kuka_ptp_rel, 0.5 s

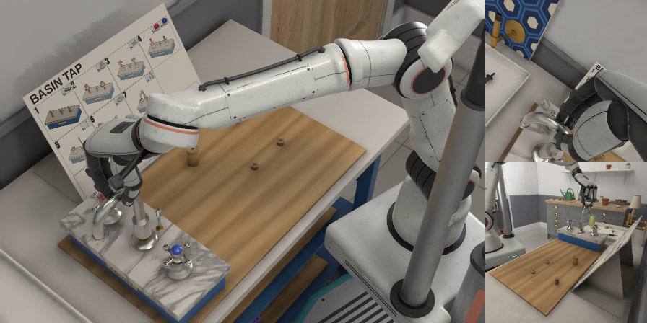R joints -76 16 79 -58 82 45, 319 585 275, 0 0 -100, 97 26 0, 15, tips 21 48 176, 33 84 178, 9 83 178, -14 60 80, -31 59 72. Torso joints 412. Camera -523 920 1352, 54 -39 -75, -58 -82 1

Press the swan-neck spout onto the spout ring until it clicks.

PTP_REL {A1 -0.13, A2 -0.54, A3 2.57, A4 0.24, A5 -2.01, A6 2.09}
GRIP(0.0)
